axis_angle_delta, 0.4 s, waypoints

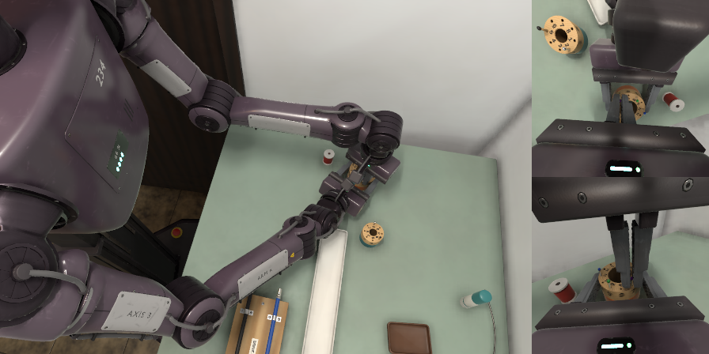R 584 148 33, 60 74 -30, 78 -63 0, 69. L 581 119 64, 1 0 -100, -75 66 -1, 3. Base. Camera 380 -297 896, -5 45 -89, 100 2 -4

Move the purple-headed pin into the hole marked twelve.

right position: 0.0 0.0 -0.1; rotation: -0.24 0.67 0.71 0.5; gripper: 6.0
left position: 0.0 0.1 2.1; rotation: 0.70 0.17 -0.69 0.7; gripper: 0.0
base: 0.0 0.0 0.0
